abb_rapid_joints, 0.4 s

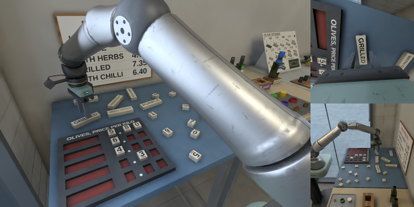R joints -25 53 -8 62 7 66 90, 664 240 46, 0 0 -100, 95 31 0, 41. Torso joints 475. Base. Camera 53 264 413, 76 -42 -50, -47 -88 2
MoveAbsJ [-24.9,53.0,-7.6,61.7,6.5,65.6,89.7], vmax, fine, tool0;
g_MoveTo 40.9;
Set_torso [474.8];
Set_base [0.0,0.0,0.0];

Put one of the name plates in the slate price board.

MoveAbsJ [-24.9,54.3,-7.5,62.6,6.7,63.4,89.6], vmax, fine, tool0;
